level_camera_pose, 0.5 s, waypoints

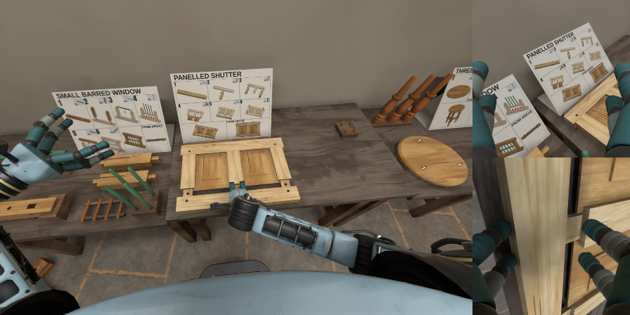R 6 635 257, -6 84 53, -9 -54 84, 64, tips 18 -43 131, 19 37 131, -19 36 131, -19 -44 131. L -353 315 281, 52 7 85, 82 25 -52, 112, tips 19 66 131, 19 -66 131, -19 -66 131, -19 66 131. Base. Camera 677, 0 83 56, 100 0 0
R501659314494584553491446584064t500500500i500500500m500500500r500500500 L412579320552507585582525448112t500500500i500500500m500500500r500500500 B500500500

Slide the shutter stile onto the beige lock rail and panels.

R500659315494584554491446583059t501504501i500499500r500506501
